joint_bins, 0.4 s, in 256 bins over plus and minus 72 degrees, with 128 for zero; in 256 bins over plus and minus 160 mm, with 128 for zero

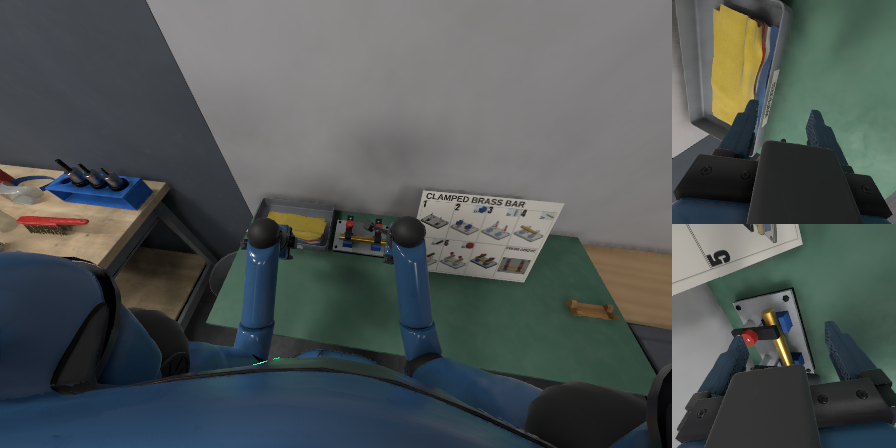R joints -18 7 124 -7 -109 111, 492 -109 984, 37 0 -93, -92 12 -37, 92. L joints 1 -4 134 0 -108 -86, 445 220 974, 37 0 -93, -92 -8 -37, 58. Torso joints 705. Base. Head 9 54. Camera 102 11 1621, 58 9 -81, 15 -99 0

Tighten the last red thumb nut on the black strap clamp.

127 117 140 127 132 125 249 128 128 128 128 128 128 158 128 128 128 128 128 128
